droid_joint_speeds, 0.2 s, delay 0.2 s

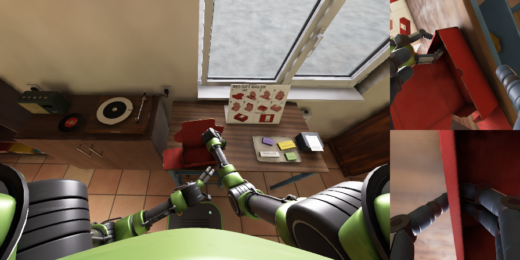R joints -19 8 77 -39 -93 -78, 497 -149 39, 0 0 -100, -14 99 0, 3, tips 0 -10 143, 12 11 145, -12 11 145. L joints -64 -23 117 -11 -86 23, 303 -58 135, 66 -45 -60, -41 45 -79, 99, tips 0 59 146, 12 -58 147, -12 -57 147. Torso joints 714. Base. Head 0 58. Camera 101 0 946, 53 0 -85, 0 -100 0

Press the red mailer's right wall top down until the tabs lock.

[0.00, 0.00, 0.00, 0.00, 0.00, 0.00, 1.00, 0.000, 0.000, 0.000, 0.000, 0.000, 0.000, 0.000, 0.000, 0.000, 0.35, 0.22, -0.48, -0.60, 0.87, -0.94, 0.21, 0.000, 0.000, 0.000, 0.000, 0.000, 0.000, 0.000, 0.000, 0.000, 0.000, 0.000, 0.000, 0.00, 0.00, 0.00]
